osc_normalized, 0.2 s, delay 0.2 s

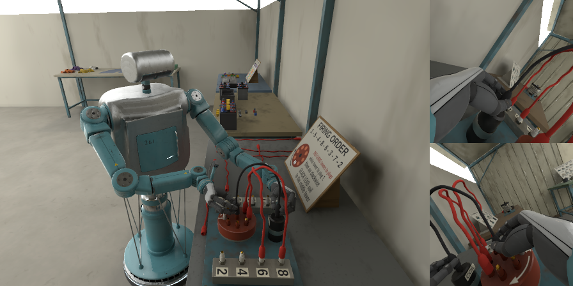R 630 37 131, 86 43 -26, 49 -85 20, 10, tips 20 36 124, 22 63 126, 4 59 125. L 726 152 124, 36 -92 -14, -93 -34 -11, 12, tips 19 -35 123, 21 -62 126, 4 -61 126. Base. Camera 1169 -451 699, -73 55 -41, 61 79 -2

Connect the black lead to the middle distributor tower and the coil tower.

[0.002, 0.001, 0.041, 0.000, 0.000, 0.000, 1.00, 0.000, 0.000, 0.000, 0.000, 0.000, 0.000, 0.000, 0.000, 0.000, 0.000, 0.000, 0.048, 0.000, 0.000, 0.000, 1.00, 0.000, 0.000, 0.000, 0.000, 0.000, 0.000, 0.000, 0.000, 0.000, 0.000, 0.000, 0.000]
